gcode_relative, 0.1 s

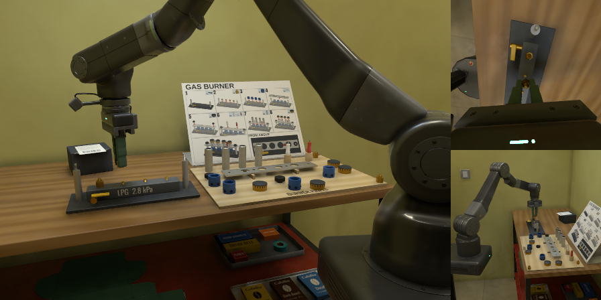R 412 546 101, 0 0 -100, 87 49 0, 15. Base. Camera -409 337 325, 97 -6 -24, -6 -100 -1

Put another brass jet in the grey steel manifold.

G91 G1 X0.5 Y0.3 Z-0.8 A0.0 B0.0 C0.0 S9.5
